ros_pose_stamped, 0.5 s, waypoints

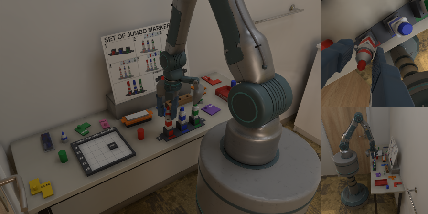R 401 -50 109, -1 2 -100, -88 -47 0, 36. Base. Camera -233 610 784, 60 -56 -57, -70 -72 -2
pose: {position: {x: 0.4007, y: -0.0504, z: 0.1093}, orientation: {x: -0.858, y: 0.513, z: 0.006, w: 0.005}}
gripper: {position: 0.0360}
base: {forward: 0.0000, left: 0.0000, turn_left: 0.000}

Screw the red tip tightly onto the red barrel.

pose: {position: {x: 0.4072, y: -0.0543, z: 0.1090}, orientation: {x: -0.958, y: 0.286, z: 0.003, w: 0.001}}
gripper: {position: 0.0220}
base: {forward: -0.0001, left: -0.0004, turn_left: 0.000}
